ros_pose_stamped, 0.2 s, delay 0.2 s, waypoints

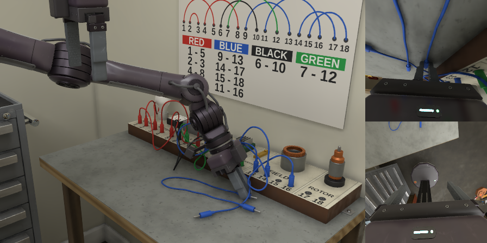R 304 -54 379, 0 0 -100, 0 -100 0, 110. L 687 -21 16, 26 -46 -85, 87 49 0, 12. Base. Camera 106 -675 512, 49 80 -34, 85 -52 0
right_pose: {position: {x: 0.3038, y: -0.0543, z: 0.3788}, orientation: {x: -1.000, y: 0.000, z: 0.001, w: 0.001}}
right_gripper: {position: 0.1100}
left_pose: {position: {x: 0.6874, y: -0.0210, z: 0.0155}, orientation: {x: 0.486, y: 0.829, z: -0.138, w: 0.240}}
left_gripper: {position: 0.0115}
base: {forward: 0.0000, left: 0.0000, turn_left: 0.000}

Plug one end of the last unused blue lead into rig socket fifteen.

right_pose: {position: {x: 0.3036, y: -0.0530, z: 0.3789}, orientation: {x: -1.000, y: 0.000, z: 0.000, w: 0.000}}
left_pose: {position: {x: 0.6631, y: 0.0180, z: 0.0185}, orientation: {x: 0.485, y: 0.830, z: -0.140, w: 0.236}}
left_gripper: {position: 0.0066}
